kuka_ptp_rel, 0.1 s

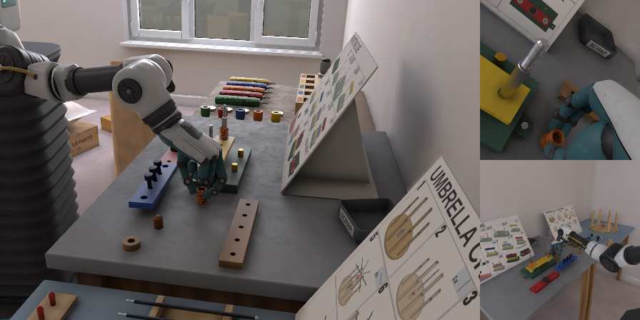R joints 46 30 55 27 -64 -8, 618 -512 831, 0 0 -100, 99 -17 0, 14, tips 16 33 124, 23 61 125, 7 62 125, -10 40 60, -21 39 55. Torso joints 307. Base. Camera 675 -1300 1232, 2 92 -40, 100 -1 3

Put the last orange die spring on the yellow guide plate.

PTP_REL {A1 0.27, A2 0.05, A3 0.04, A4 -0.04, A5 -0.30, A6 0.00}
GRIP(0.2)
SET_little({little_x -0.4, little_y 0.9, little_z -1.2})
